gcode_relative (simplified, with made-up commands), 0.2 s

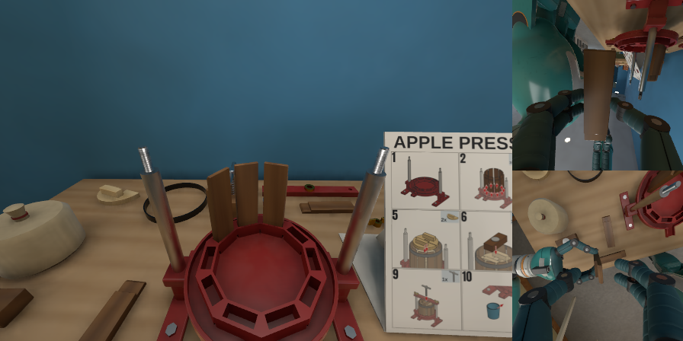R 306 285 341, 0 3 -100, -27 -96 -3, 48, tips 0 -33 146, 12 32 147, -12 32 147. L 290 307 230, -26 -96 -10, 97 -26 -2, 31, tips 0 24 145, 12 -25 146, -12 -24 146. Base. Head 0 28. Camera 199 1 345, 88 0 -47, 0 -100 0

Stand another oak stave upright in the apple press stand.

T1 G91 G1 X-6.4 Y9.1 Z1.5 A0.2 B0.1 C0.7 S47.6
T2 G91 G1 X9.1 Y2.9 Z4.4 A-2.5 B0.1 C-0.2 S16.4
